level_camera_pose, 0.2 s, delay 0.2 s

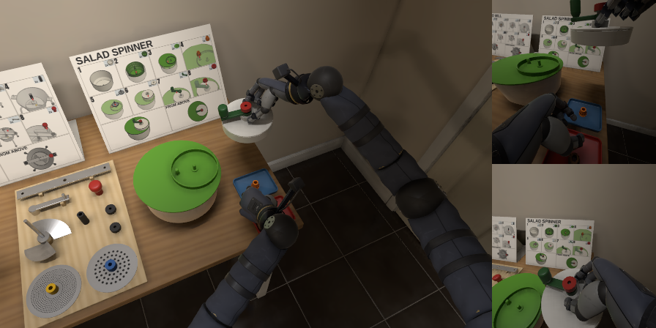R 25 609 605, -57 80 -19, -32 0 95, 16, tips 14 26 124, 15 69 126, 6 45 62, -10 43 56, -22 42 51. L 78 791 465, 34 79 52, 84 -1 -54, 15, tips 15 -26 124, 15 -68 125, 7 -43 74, -10 -40 66, -21 -39 59. Base. Camera 856, 3 81 59, 100 -3 0
R506652401443580481468500595016t500500500i500500500m500500500r500500500l500500500 L519698366534579552584499446015t500500500i500500500m500500500r500500500l500500500 B500500500

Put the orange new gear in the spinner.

R506652401443580481468500595002t503536485i507463484m500499501 L515698374518579559595500470015i500501500
